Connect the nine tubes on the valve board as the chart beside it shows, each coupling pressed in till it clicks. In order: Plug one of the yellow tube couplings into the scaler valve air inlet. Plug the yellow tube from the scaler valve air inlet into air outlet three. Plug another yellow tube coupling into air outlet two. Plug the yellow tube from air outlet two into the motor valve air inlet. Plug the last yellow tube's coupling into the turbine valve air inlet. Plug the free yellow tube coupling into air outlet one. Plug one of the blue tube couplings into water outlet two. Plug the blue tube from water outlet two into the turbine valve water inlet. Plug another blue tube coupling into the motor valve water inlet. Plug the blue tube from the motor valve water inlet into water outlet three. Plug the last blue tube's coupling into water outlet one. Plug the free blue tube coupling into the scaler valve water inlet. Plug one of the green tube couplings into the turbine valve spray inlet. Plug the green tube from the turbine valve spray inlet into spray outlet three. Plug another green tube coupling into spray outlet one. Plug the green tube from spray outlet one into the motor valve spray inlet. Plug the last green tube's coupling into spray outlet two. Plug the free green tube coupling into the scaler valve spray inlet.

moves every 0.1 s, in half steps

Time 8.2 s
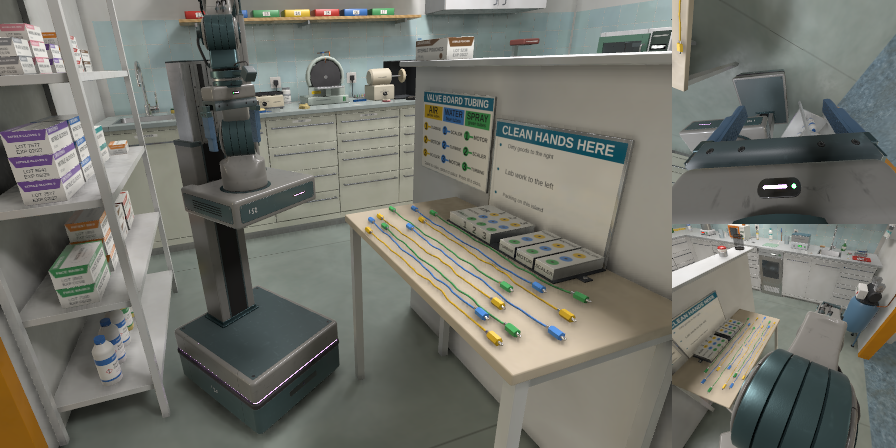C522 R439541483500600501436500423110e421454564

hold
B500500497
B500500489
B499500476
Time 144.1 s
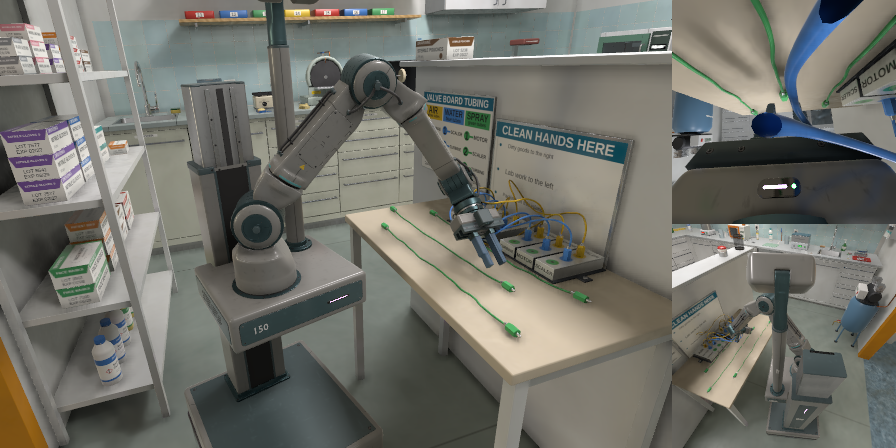C522 R584610456525565428595500533024e515508473

hold
hold
R503506488
R508516474497498500500
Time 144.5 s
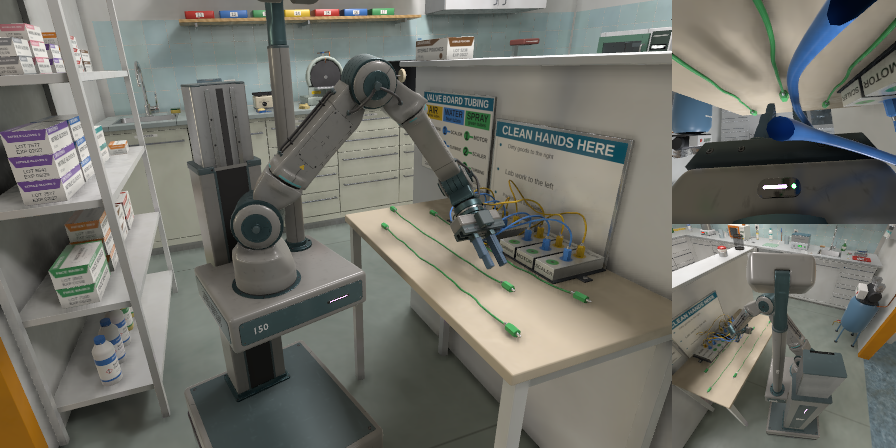C522 R585611455525564428594500533024e515508473

R511524464
R511526464500498500500
R509522468
R507518475
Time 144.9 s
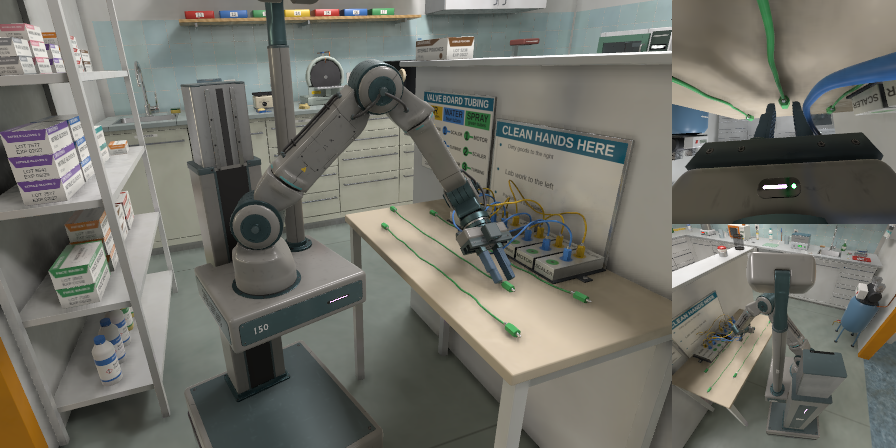C522 R587616448526564428594500534024e518511471

R505512486
R503506490
hold
hold
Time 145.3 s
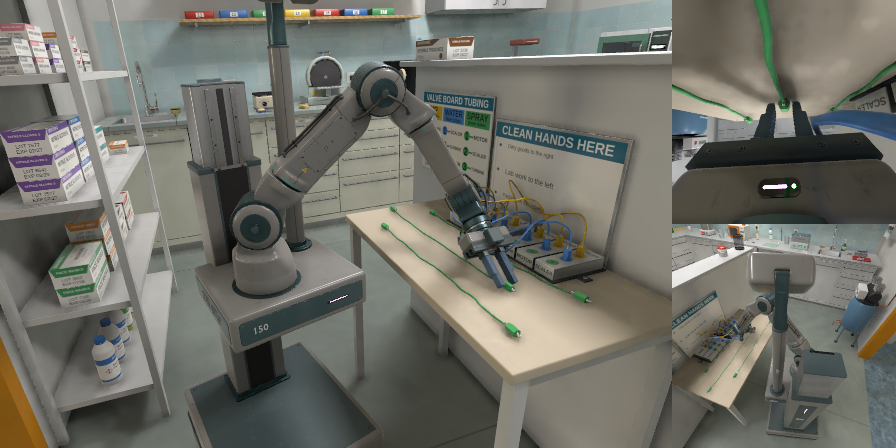C522 R587617446526564428594500534024e519512470

R500500500500500500476
hold
hold
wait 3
R498484501506504501500
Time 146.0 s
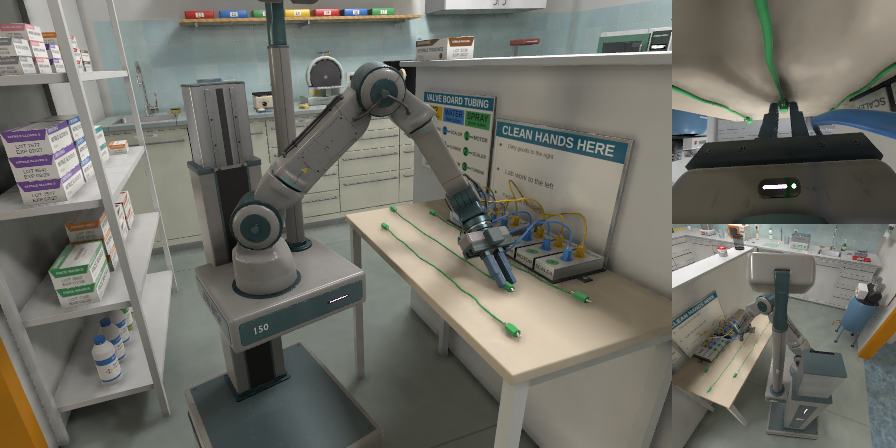C522 R587617446526564428594500534016e519512470

R498470504514510502500
R496460508522518503500
R495462514530522503500
R495466521537526503500
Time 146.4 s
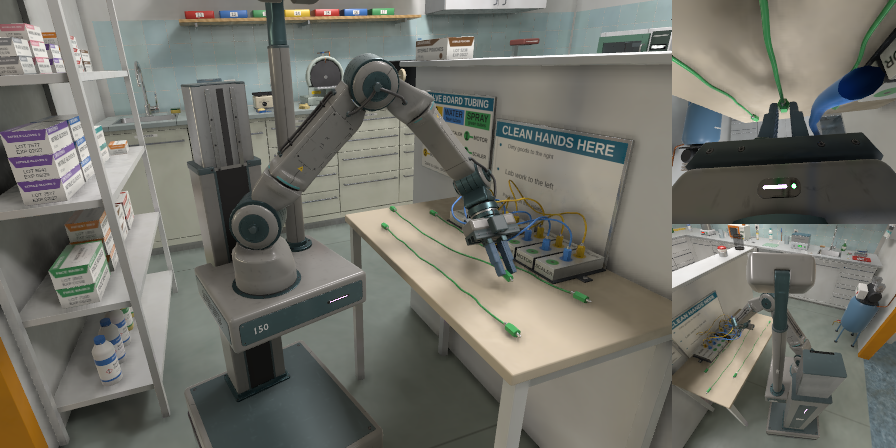C522 R587610448517575436597498523016e514507465

R495470526541528502500
R495476531543530501500
R495478531544530499500
R497478532544532499500
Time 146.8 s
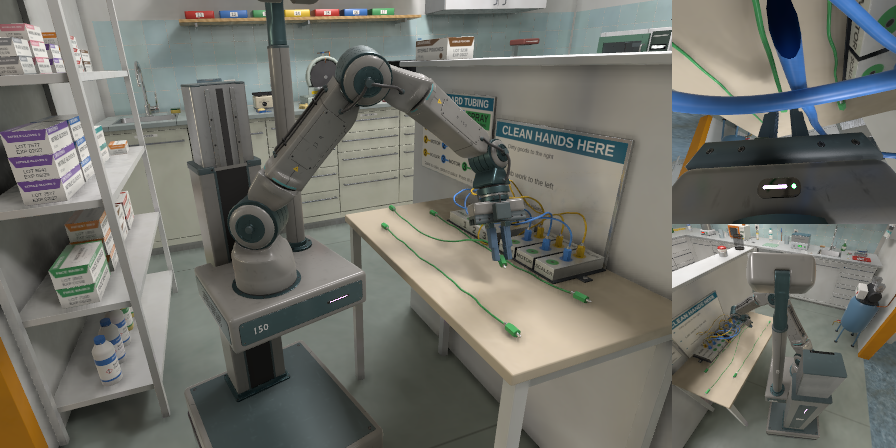C522 R586605454505591459600495500016e511505458

R498478534544532499500
R500482537546530498500
R505484536545530494500
R510486537543530491500
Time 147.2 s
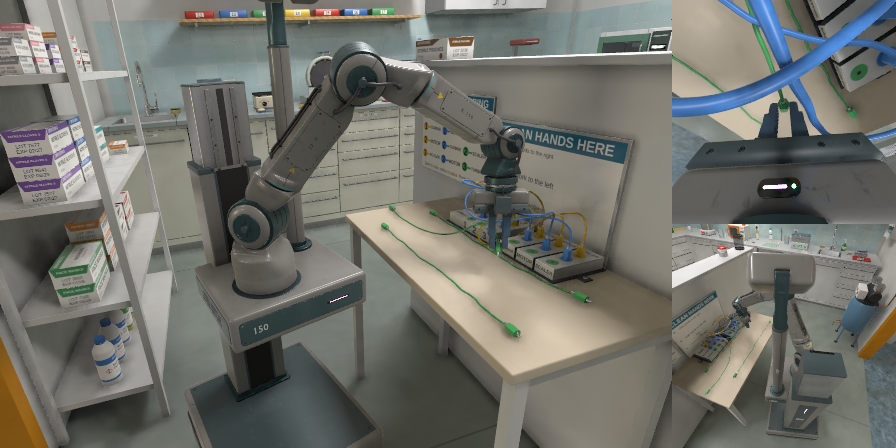C522 R586601462501599490597497476016e508504450

R514490539542532486500
R517494540540532483500
R520494540539530479500
R523494541539530479500
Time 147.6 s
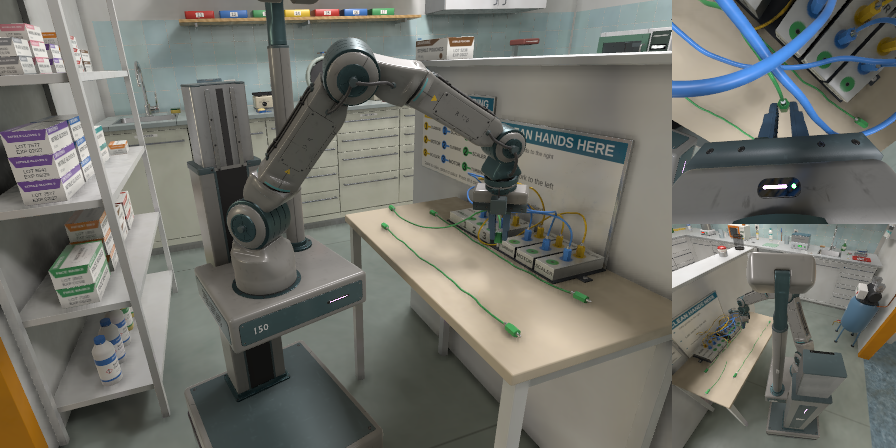C522 R589599471514598517589496454016e504502444

R524494539539530479500
R527498540536530478500
R533502541533528481500
R538506541527522483500
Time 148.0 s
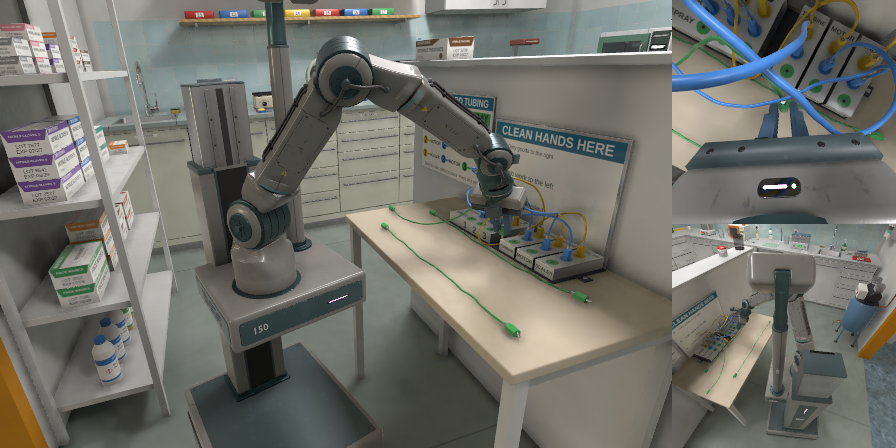C522 R595599479533587536576498435016e502503439

R544510542521518485500
R543514541515514486500
R542514536510510490500
R530510527507508492500
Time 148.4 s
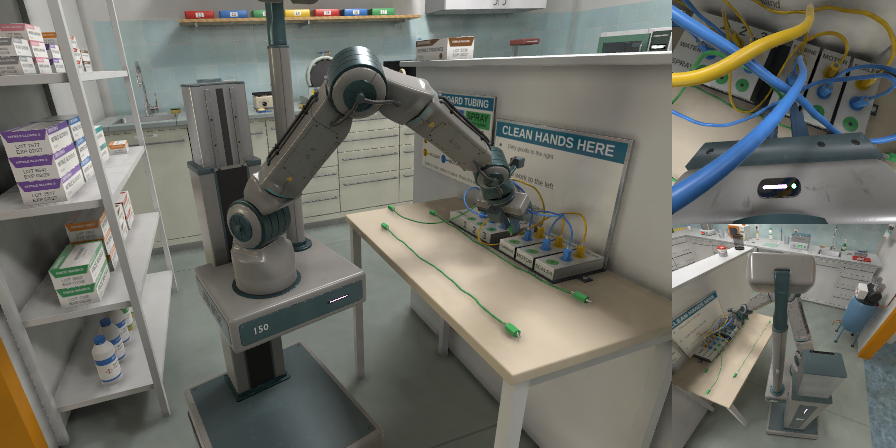C522 R604601488545579542568500427016e508507437

R519508516504504495500
R508502507503502498500
hold
R500500500500500500500
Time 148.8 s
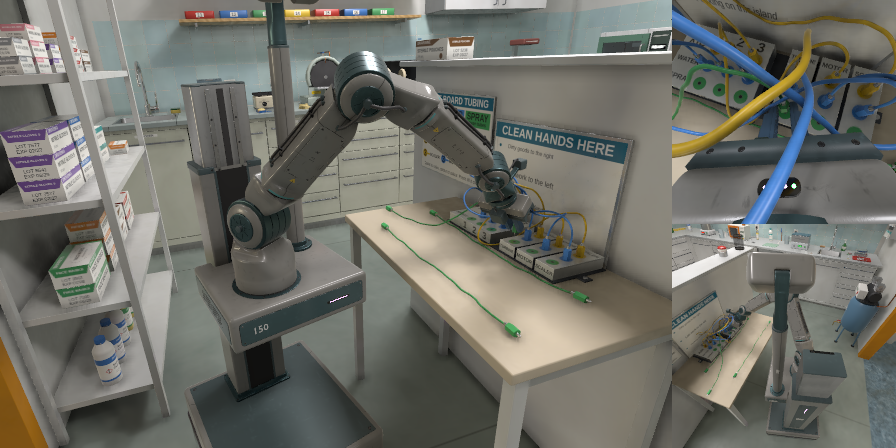C522 R607602490548576543566500425016e510509437

hold
hold
hold
hold
R500510500499500498500
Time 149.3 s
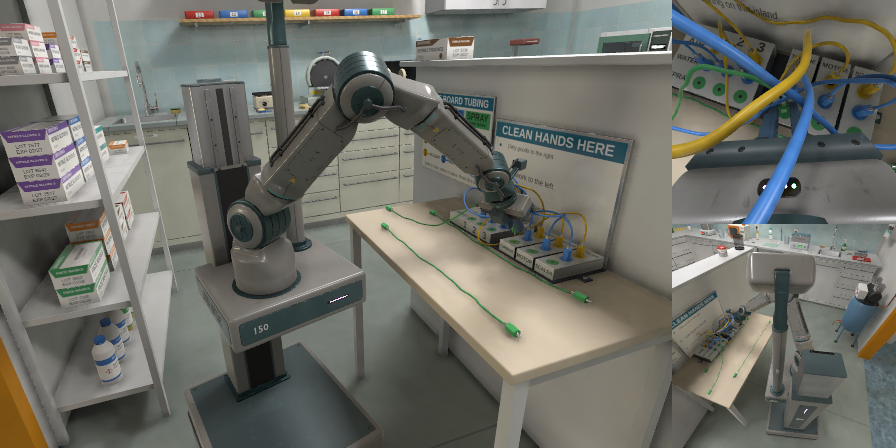C522 R607602490548577543567500425016e510509437

R500520500499500496500
R500524500
R500520497
R500520500
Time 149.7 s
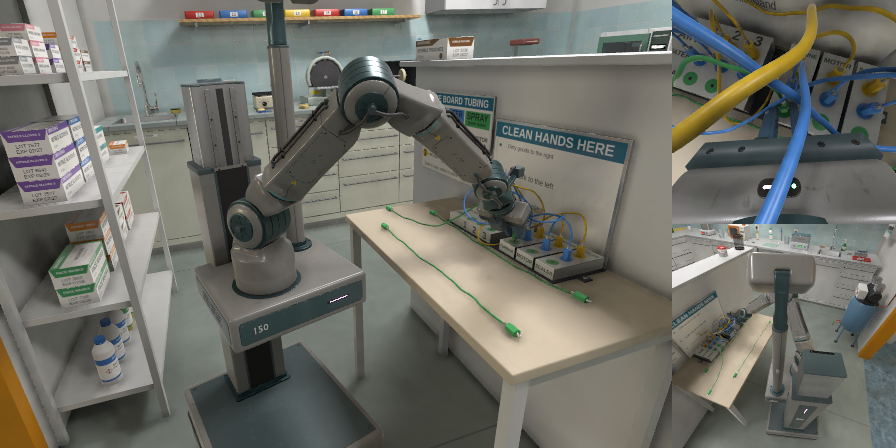C522 R607607490550576543567498425016e512511436

R500524500
R500528500
R500532500498500501500
R500532500
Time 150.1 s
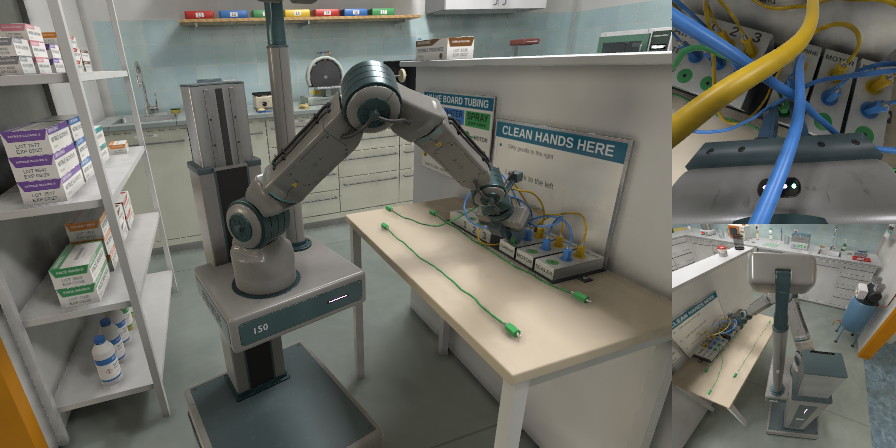C522 R607609490551575543566498425016e513513434

R499520498
R499510498
R499500498
R500496500
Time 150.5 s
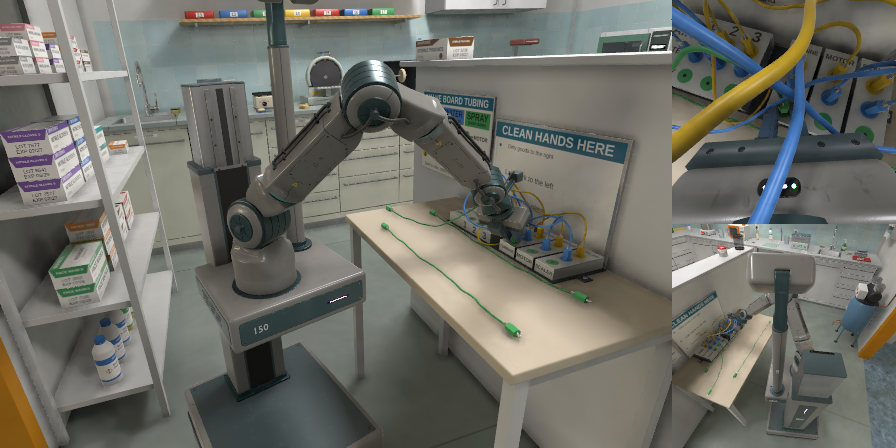C522 R607609490550575543566498425016e513513435

hold
hold
hold
R500498500500500500510
R500498500500500500508
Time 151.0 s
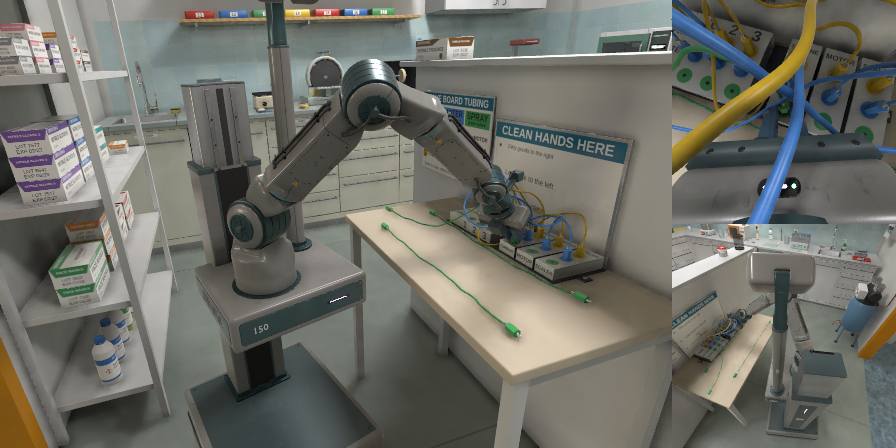C522 R607609490549576542567498425018e513512436

hold
R499500498
R492490493
R480470483
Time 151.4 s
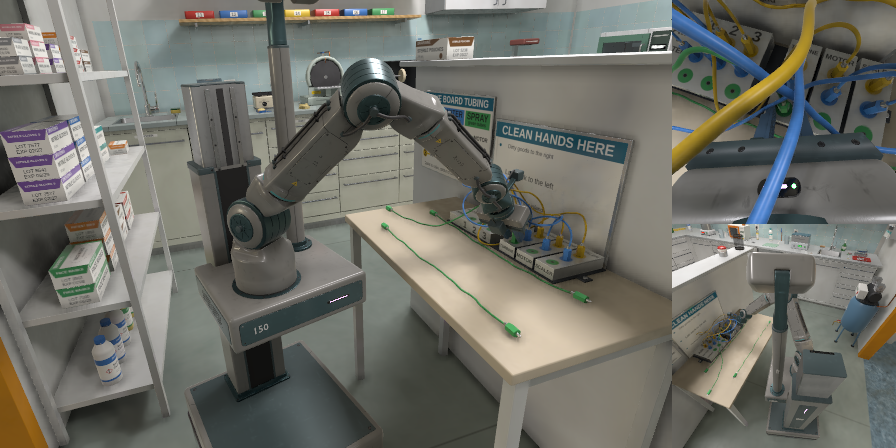C522 R607608489550576542567498425024e512512436

R464448472500502503500
R453432460499506506500
R444424455498510507500
R436426448494516512500
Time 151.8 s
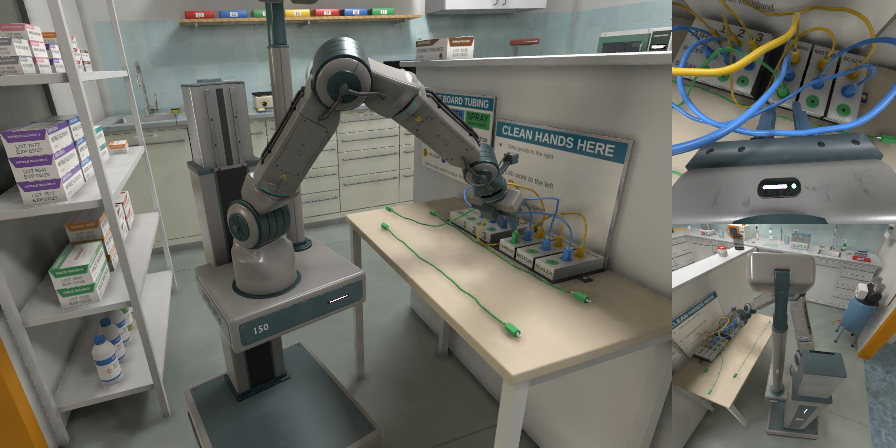C522 R598595481549578539563499423024e498501435

R435440456492522519500
R437460472489530526500
R438480501491536532500
R440492530492542536500
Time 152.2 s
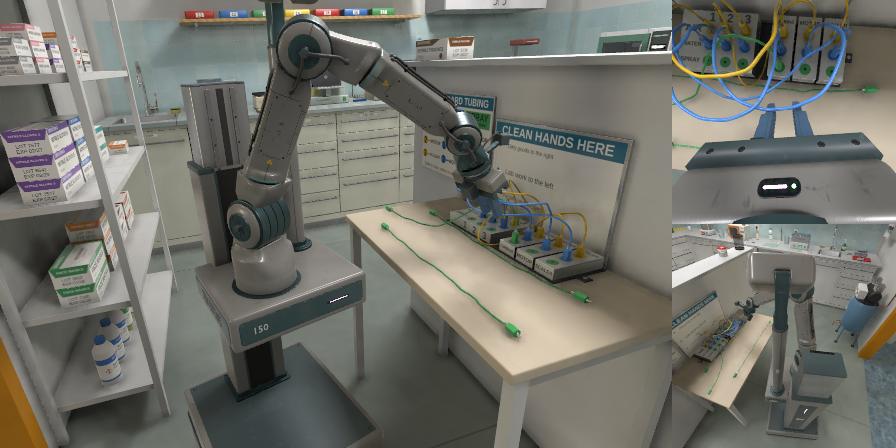C522 R584586476542588524546503411024e484490450

R441500554494544539500
R442506573494544539500
R442508583495544541500
R443508587497544540500
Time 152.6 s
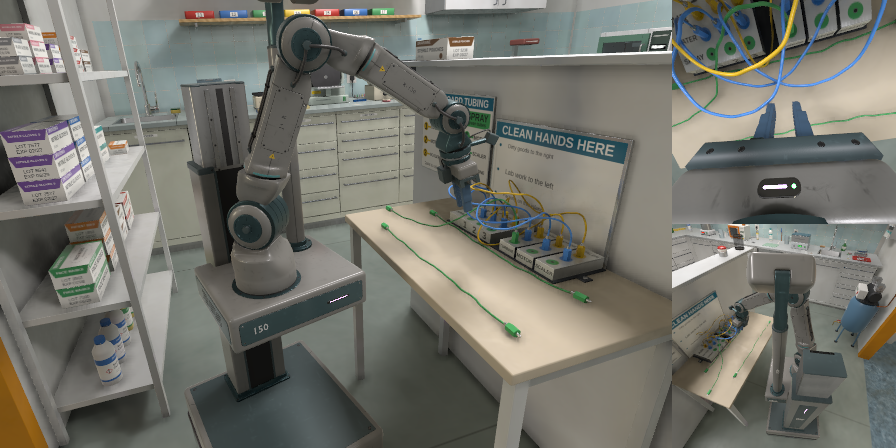C522 R572586489521597510514507401024e484489462

R444508589497544540500
R442508590497544540500
R444510592501542539500
R446512595506542538500
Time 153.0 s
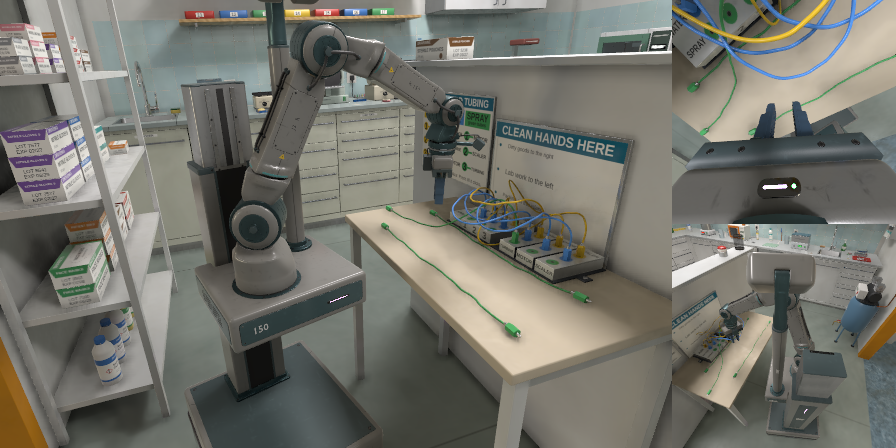C522 R560588508495600506480504402024e491492469

R452518600510542537500
R458526608516542535500
R463532612521544532500
R467536614524544529500
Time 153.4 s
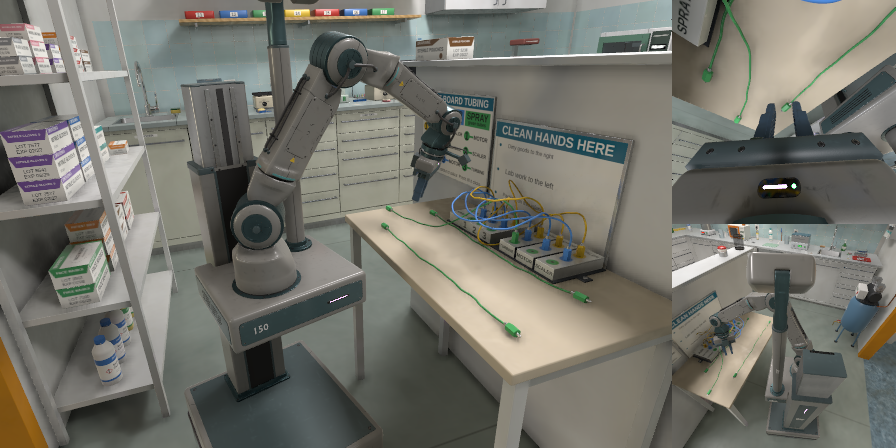C522 R550593530474594520450504414024e501498474

R471536616527544530500
R474536616529544529500
R475538613529544529500
R477538609527544527500
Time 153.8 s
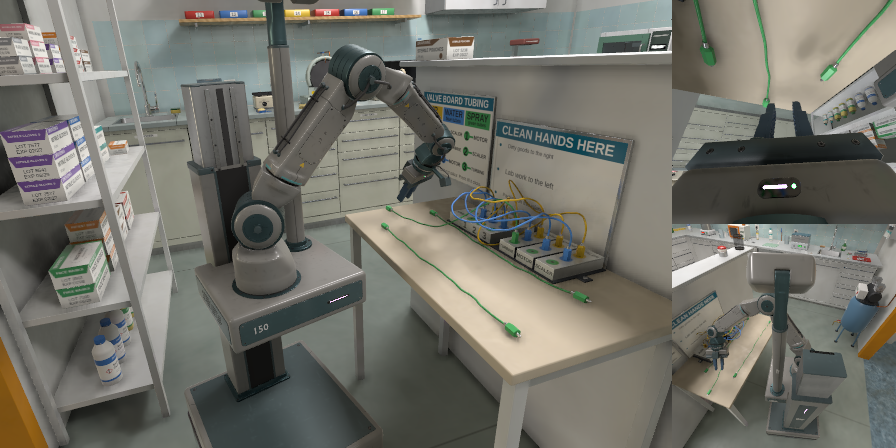C522 R544601555465582546424504435024e510505478

R482536593525540524500
R488534574524536519500
R494528549520528513500
R499522526513520508500
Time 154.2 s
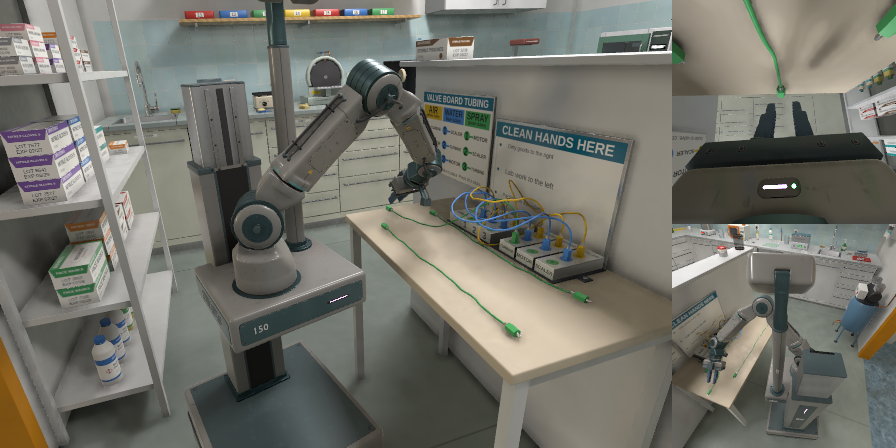C522 R540608571468567566410500456024e518512478

R502512509508512504500
hold
hold
R499500498
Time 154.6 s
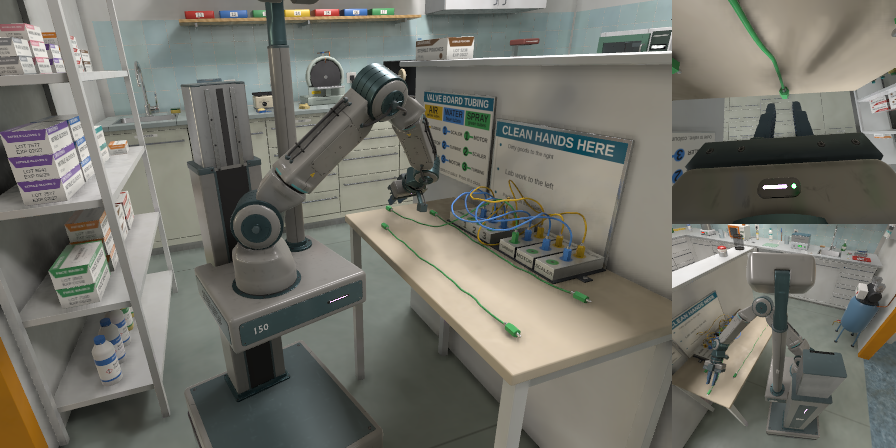C522 R541610573470565570408499461024e520514476

hold
R500500500
hold
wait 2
R496510508502500499500
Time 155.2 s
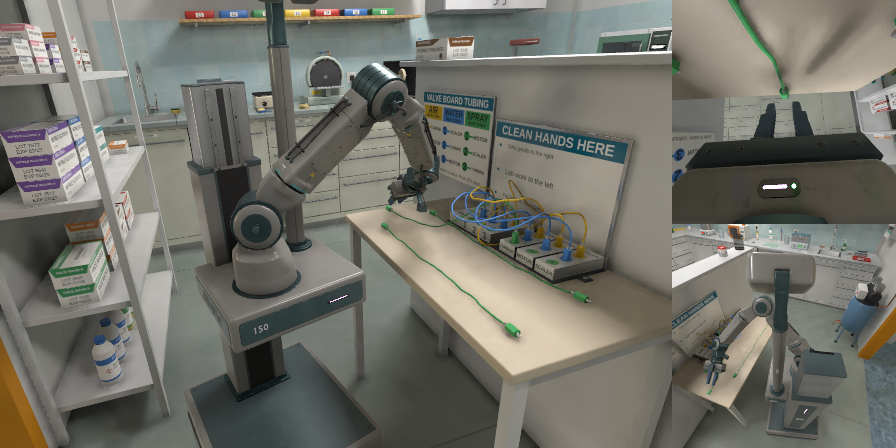C522 R541610573470565570408500461024e521514476

R490520517
R488526524
R489526526
R489522523
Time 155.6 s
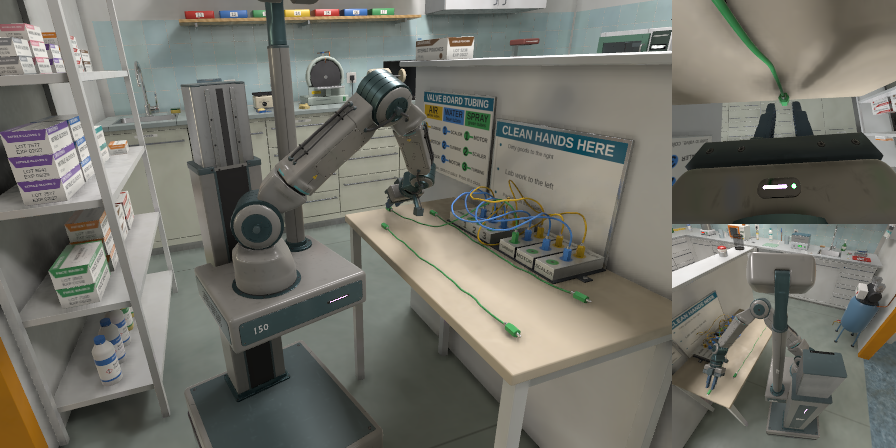C522 R538615577470564571408500461024e523518478

R492518519
R494510512
R496506508
hold
